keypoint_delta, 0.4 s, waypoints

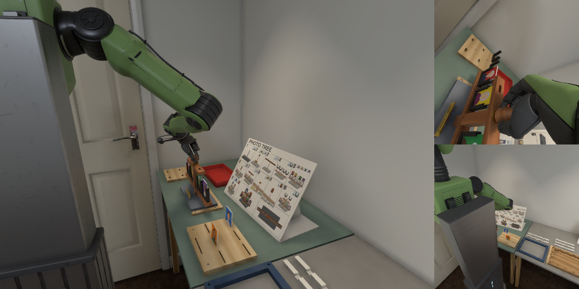R -113 356 1001, 39 92 1, -1 0 100, 21, tips 14 29 124, 24 65 125, 6 65 125, -10 40 59. Base. Camera 558, -1 28 96, 100 3 0

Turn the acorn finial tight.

R524493520437511483468511443t502515496i498492498m501493497r500501498 B500500500
